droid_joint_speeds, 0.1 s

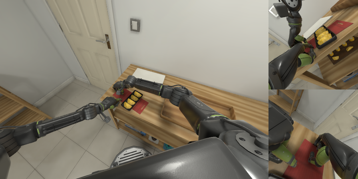R joints 56 20 -72 75 49 -45 14, 576 -3 3, 6 6 -100, 75 65 9, 14, tips 17 29 107, 16 71 110, 7 43 74, -10 40 66, -22 39 60. L joints 57 41 -95 104 12 -26 56, 464 38 -11, 21 -22 -95, -66 69 -31, 0, tips 32 -78 94, 29 -110 121, 5 -40 64, -10 -38 59, -22 -38 54. Torso joints 449. Base. Head -14 50. Camera 97 -17 594, 62 -16 -77, -24 -97 0

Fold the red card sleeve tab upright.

[0.04, -0.04, -0.02, -0.03, 0.04, -0.12, 0.00, 1.00, 0.000, 0.000, 0.000, 0.002, -0.016, -0.005, 0.000, 0.000, 0.000, 0.000, 0.000, 0.000, 0.000, 0.000, 0.000, 0.00, 0.00, 0.00, 0.01, 0.00, 0.00, 0.00, 1.00, 0.000, 0.000, 0.000, 0.000, 0.000, 0.000, 0.000, 0.000, 0.000, 0.000, 0.000, 0.000, 0.000, 0.000, 0.000, 0.000, 0.000, 0.000, 0.00, 0.00, 0.00]
